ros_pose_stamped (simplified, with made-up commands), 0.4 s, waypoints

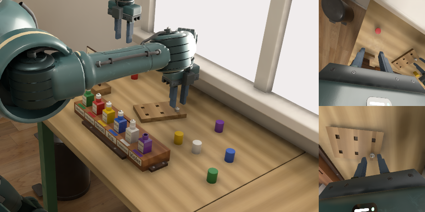R 577 -67 50, -1 0 -100, 100 0 -1, 31. L 567 229 166, 0 0 -100, 23 -97 0, 40. Base. Camera -242 -943 699, 57 67 -49, 79 -61 7
right_pose: {position: {x: 0.5775, y: -0.0668, z: 0.0504}, orientation: {x: -0.707, y: -0.707, z: 0.004, w: 0.003}}
right_gripper: {position: 0.0310}
left_pose: {position: {x: 0.5666, y: 0.2288, z: 0.1664}, orientation: {x: -0.993, y: -0.117, z: -0.001, w: 0.001}}
left_gripper: {position: 0.0402}
base: {forward: 0.0000, left: 0.0000, turn_left: 0.000}

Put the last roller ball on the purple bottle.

right_pose: {position: {x: 0.5790, y: -0.0673, z: 0.0262}, orientation: {x: -0.707, y: -0.708, z: -0.001, w: -0.002}}
left_pose: {position: {x: 0.5663, y: 0.2288, z: 0.1663}, orientation: {x: -0.993, y: -0.117, z: -0.001, w: 0.001}}
base: {forward: -0.0002, left: 0.0001, turn_left: 0.000}
